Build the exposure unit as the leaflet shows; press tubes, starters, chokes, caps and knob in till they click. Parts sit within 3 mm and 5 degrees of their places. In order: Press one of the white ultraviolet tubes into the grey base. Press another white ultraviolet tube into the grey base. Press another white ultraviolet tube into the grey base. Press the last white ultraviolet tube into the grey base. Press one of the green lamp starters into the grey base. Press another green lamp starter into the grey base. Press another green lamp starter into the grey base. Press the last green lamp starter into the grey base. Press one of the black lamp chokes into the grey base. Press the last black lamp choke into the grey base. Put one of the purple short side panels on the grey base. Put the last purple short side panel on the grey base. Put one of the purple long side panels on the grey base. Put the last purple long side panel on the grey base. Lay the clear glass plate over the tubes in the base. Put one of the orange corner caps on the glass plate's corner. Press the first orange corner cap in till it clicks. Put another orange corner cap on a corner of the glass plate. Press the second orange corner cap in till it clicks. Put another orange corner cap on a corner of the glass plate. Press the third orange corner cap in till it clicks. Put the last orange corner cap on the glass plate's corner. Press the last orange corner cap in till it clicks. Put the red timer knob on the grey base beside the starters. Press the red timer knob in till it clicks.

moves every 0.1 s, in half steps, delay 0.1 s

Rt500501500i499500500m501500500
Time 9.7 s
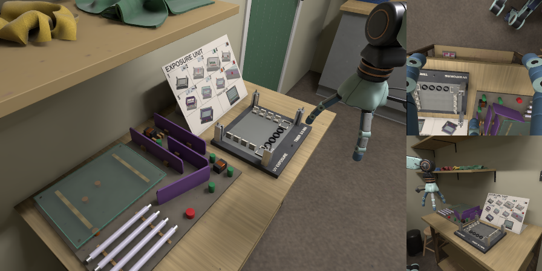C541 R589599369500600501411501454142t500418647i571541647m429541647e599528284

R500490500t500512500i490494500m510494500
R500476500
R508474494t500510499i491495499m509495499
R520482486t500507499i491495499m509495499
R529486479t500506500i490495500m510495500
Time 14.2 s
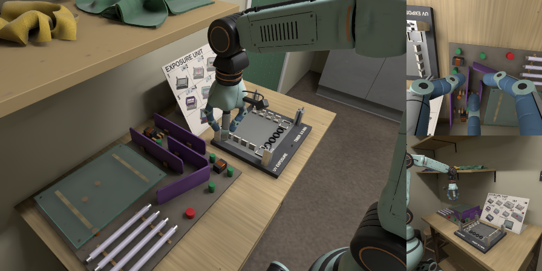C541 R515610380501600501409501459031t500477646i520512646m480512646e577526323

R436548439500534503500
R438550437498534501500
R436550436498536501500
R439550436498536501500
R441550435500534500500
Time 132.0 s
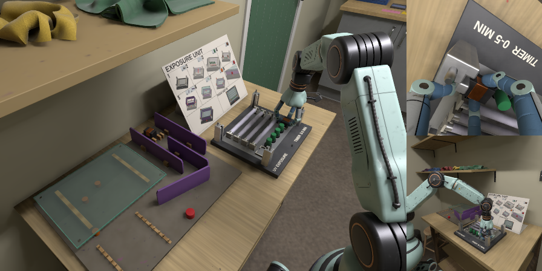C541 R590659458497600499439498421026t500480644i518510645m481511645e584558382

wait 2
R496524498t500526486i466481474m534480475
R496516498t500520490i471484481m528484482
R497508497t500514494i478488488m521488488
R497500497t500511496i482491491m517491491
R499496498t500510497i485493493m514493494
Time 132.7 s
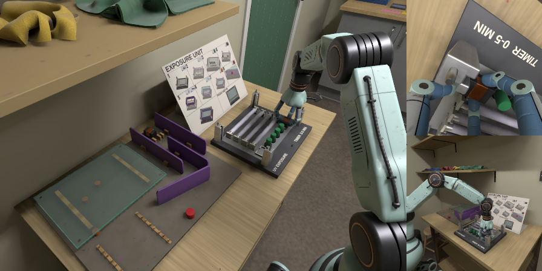C541 R590659458497600499439497421026t500479644i519510645m481510645e584558382

R499492498t500509497i487494494m512494495
R497492500t500508497i488495495m511495495
Rt500507497i489496495m511495495
Ri490496496m510496496
Rt500506498m509497497
Rt500505498i493497497m507498497
Rt500502499i497499499m502499499
Rt500499500i501501500m499500500
R500496500t500497500i502502500m497502500
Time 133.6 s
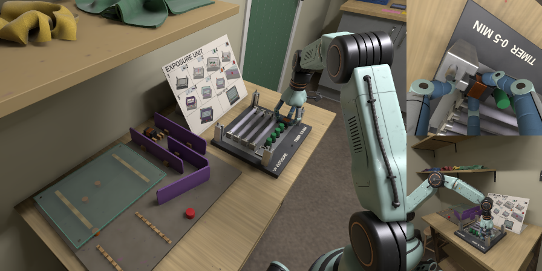C541 R589658458497600498439497421029t500477646i520510647m480510646e584558382

Rt500496500i504503500m496503500
hold
Ri503502500m497502500
Rt500499500i502502500
Rm498502500
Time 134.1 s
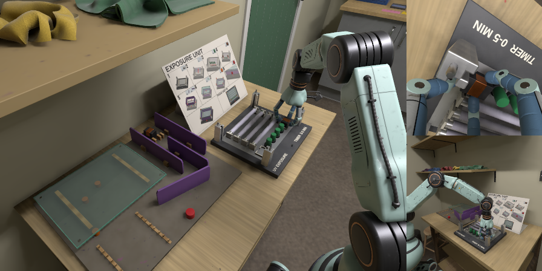C541 R589658458497600498439497421039t500472646i525513647m476513646e584558382

hold
R500498500m498502500
R500482500500502500500
R497464500500504500500m498501501
R497452500500512500500t500499500
R495446497501522502500
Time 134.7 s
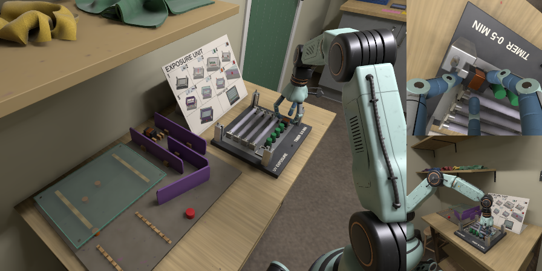C541 R589654458497600499438497422042t500472646i526514647m474515646e584556380

R485446494503530500500i500501500m501500500
R475448492503534500500
R465456490503536503500
R459466485503538503500
R452472480501538502500
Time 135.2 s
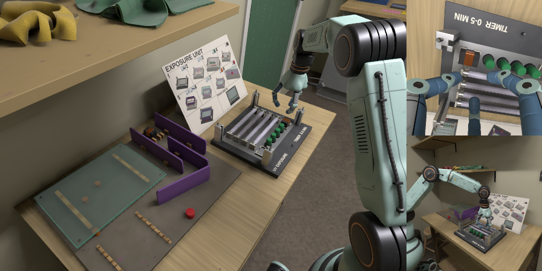C541 R583639456495600503416497445043t500471646i526515647m474515647e582549374

R445476478503538503500
R440480477501538504500
R433482475501536504500
R426486473501536504500
R420488473501536504500
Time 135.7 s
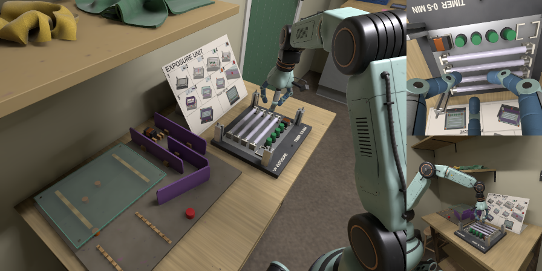C541 R567633450494600507403496478043t500471646i526515647m474515647e577543365

R417490472501536504500
R417494472501538504500
R412496472502538506500
R410498473501536507500
R409498474501536507500
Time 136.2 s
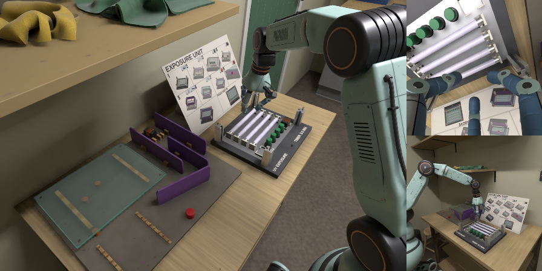C541 R543631442493599511401491513043t500471646i526515647m474515647e569540358

R408502477501538507500
R407504478501538507500
R407506481501536507500
R402508482501538507500
R401512484501538507500
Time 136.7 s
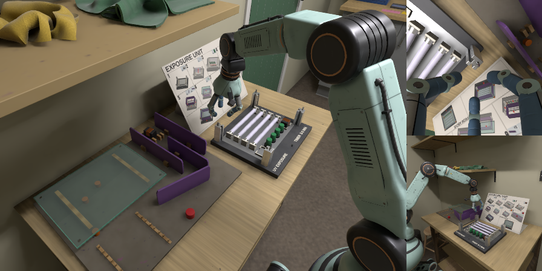C541 R518632437491599515412485545043t500471646i526515647m474515647e562541355

R402514488500538510500
R404516491500536510500
R404518494500536510500
R405522498502534509500
R406524503500534510500
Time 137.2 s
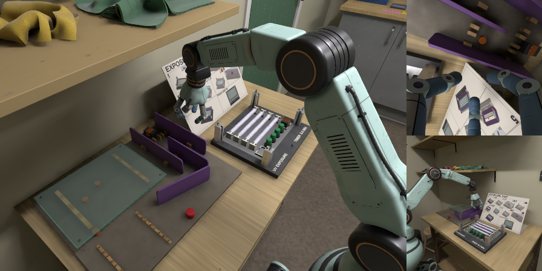C541 R491636434489598519434479573043t500471646i526515647m474515647e550549358

R410526504500536510500
R414528509500536510500
R418530514500536510500
R423532517500536510500
R428534520500536513500
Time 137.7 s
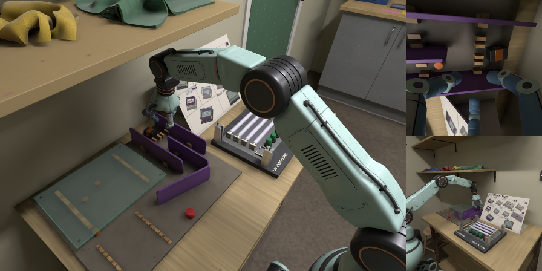C541 R467644437488597522464475590043t500471646i526515647m474515647e536565363

R438534523500534513500
R445532525500532510500
R461526522500528510500
R476520515500524510500
R488510507501518507500
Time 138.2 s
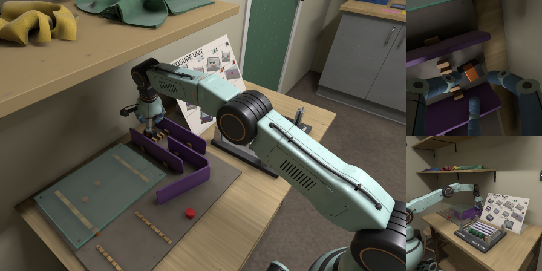C541 R453652443486596526495473596043t500471646i526515647m474515647e526588368

R494506505501514504500
hold
R498500501
hold
hold
R500512500501498502500
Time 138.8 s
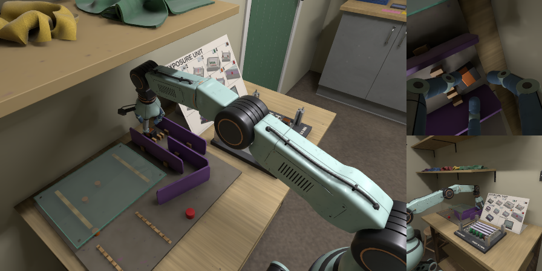C541 R451653444486595527504473596043t500471646i526515647m474515647e525592369

R499524498
R499528498
R499530498
R500526500
R500520500
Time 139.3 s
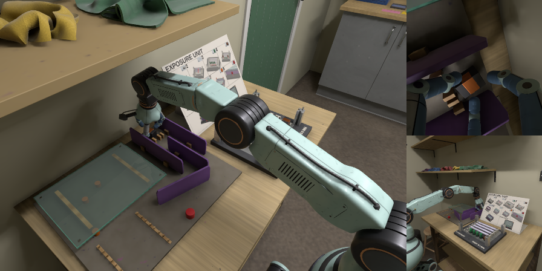C541 R451659444485595528503473596043t500471646i526515647m474515647e525591369

hold
hold
R500500500
hold
Rt500504501i495497500m504497500
hold
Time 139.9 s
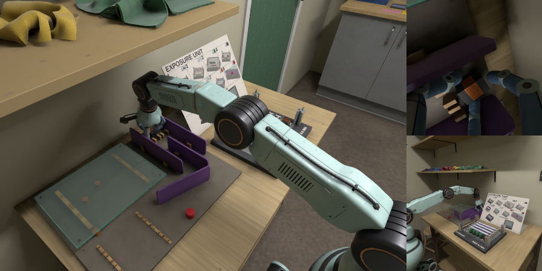C541 R451661444485595528503473596043t500471646i526515647m474515647e525592369

Rt500504500i495497500m504497500
Rt500506500i495497500m505497500
Ri499500500m501500500
Rt500501500i497499499m502499499
Rt500508496i487493494m512493494
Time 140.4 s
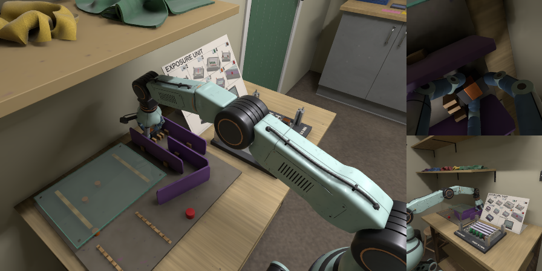C541 R451661444485595528503472596033t500477647i521512648m478513647e525592369

Rt500515492i477487487m522486488
Rt500521489i472484482m528484483
Ri474485484
Rt500519490
hold
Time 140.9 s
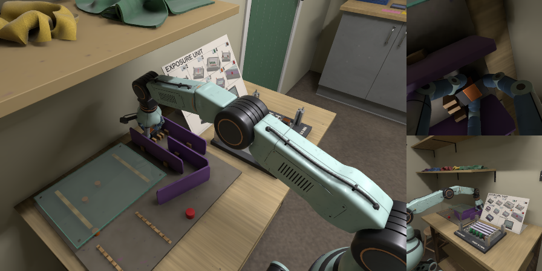C541 R451661444485595528503473596027t500479646i518511646m480512646e525592369

hold
R500492500
R500482500500498500500
R504462499500492500500
R512446498499488498500
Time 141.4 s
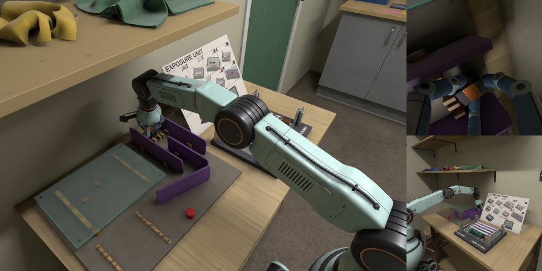C541 R451659444485595527502473596027t500479646i518510646m480512646e525592369

R528436493499482496500
R545434486498476494500
R566438476496470495500
R582446471496466495500
R592458470496466495500
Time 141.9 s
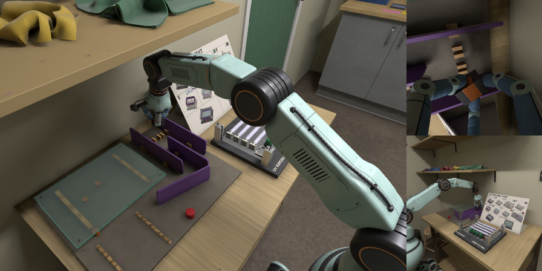C541 R463643439482596522479474594027t500479646i518510646m480512646e533572366

R595468471496466495500
R598474471497466497500i476487486m526484484
R599480470497466497500
R602486470497466497500
R604492471497466497500
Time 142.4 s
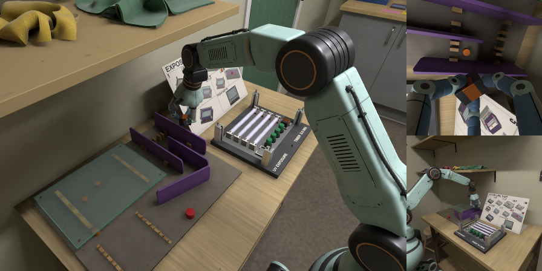C541 R490636431479597515450477583027t500479646i518510646m480512646e550549357

R603496474497464497500
R603500474497464497500
R603506477499464498500
R604510479499464498500
R601516481499466498500
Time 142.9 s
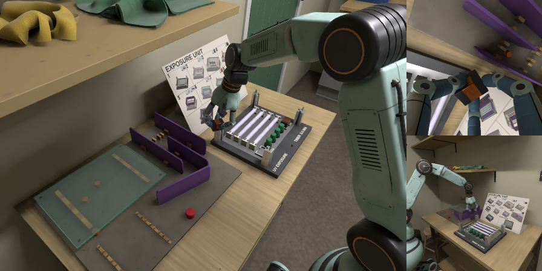C541 R518636423477597507425478562027t500479646i518510646m480512646e564537350

R601520481500466500500
R600528482498464501500
R598534486498464501500
R590540490500466503500
R579544492501468502500
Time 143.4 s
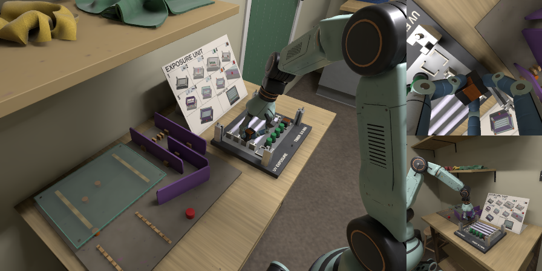C541 R545644418474597498409477535027t500479646i518510646m480512646e572534349

R562544493501472502500
R543540496500476503500
R524534498501482502500
R513524500500488500500
R504510499500494500500
